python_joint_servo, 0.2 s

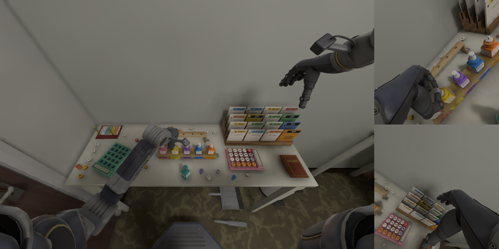R joints 68 92 -50 96 80 -96 24, 484 -343 434, 0 0 -100, 100 0 0, 96, tips 15 -12 123, 21 106 124, 4 106 125, -13 107 122, -28 104 102. L joints 27 28 -58 99 12 -78 22, 503 65 108, 0 0 -100, -96 26 0, 3, tips 17 -32 107, 19 -57 109, 6 -44 74, -10 -40 66, -21 -39 59. Torso joints 635. Base. Head 0 48. Camera 112 -1 694, 67 0 -74, 0 -100 0
right.servo_j([1.189, 1.611, -0.872, 1.668, 1.389, -1.679, 0.413])
right.gripper.move(0.096)
right.move_thumb(0.015, -0.012, 0.123)
right.move_index(0.021, 0.106, 0.124)
right.move_middle(0.004, 0.106, 0.125)
right.move_ring(-0.013, 0.107, 0.122)
right.move_little(-0.028, 0.104, 0.102)
left.servo_j([0.472, 0.488, -1.019, 1.729, 0.202, -1.365, 0.381])
left.gripper.move(0.003)
left.move_thumb(0.017, -0.032, 0.107)
left.move_index(0.019, -0.057, 0.109)
left.move_middle(0.006, -0.044, 0.074)
left.move_ring(-0.010, -0.040, 0.066)
left.move_little(-0.021, -0.039, 0.059)
torso.move(0.635)
base.move(0.000, 0.000, 0.000)
head.move(0.001, 0.837)

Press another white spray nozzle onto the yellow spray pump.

left.servo_j([0.477, 0.502, -1.023, 1.735, 0.222, -1.374, 0.373])
left.gripper.move(0.000)
left.move_thumb(0.017, -0.035, 0.105)
left.move_index(0.019, -0.054, 0.106)
left.move_middle(0.006, -0.044, 0.072)
left.move_ring(-0.010, -0.040, 0.064)
left.move_little(-0.021, -0.039, 0.057)
head.move(-0.001, 0.837)
